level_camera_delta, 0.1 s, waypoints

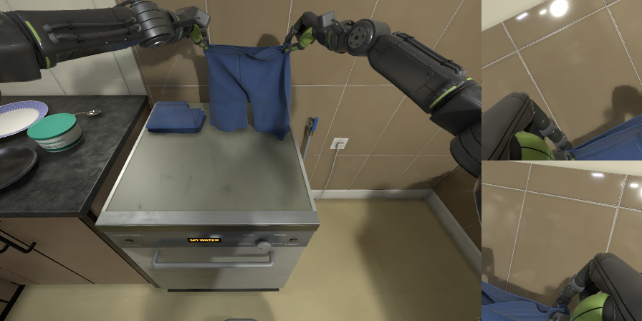R 132 212 656, -56 69 46, -6 -59 81, 0, tips 14 38 123, 17 52 124, 7 45 63, -10 43 56, -22 42 51. L -100 206 658, 29 78 55, -6 59 -81, 0, tips 15 -38 125, 17 -50 125, 6 -45 63, -10 -43 56, -22 -42 51. Base. Head 0 46. Camera 529, 0 72 69, 100 0 0

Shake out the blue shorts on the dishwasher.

R492540467502498500500t506536481i507468480m500500500r500500500l500500500 L489542466502503499500t506459477i509537476m500500500r500500500l501501501 B500500500 E500501
